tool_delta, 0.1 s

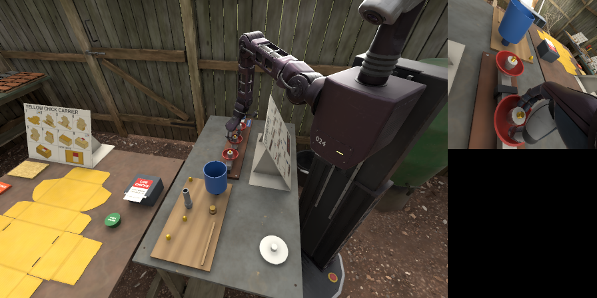R 41 659 869, 11 99 9, -79 14 -60, 35, tips 13 16 105, 20 63 106, 5 63 105, -8 34 51, -18 33 47. Base. Camera 758, -2 65 76, 100 3 0

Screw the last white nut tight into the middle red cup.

R501501500500493443499t500500500i500499500m500500500r500500502l500500500 B500500500
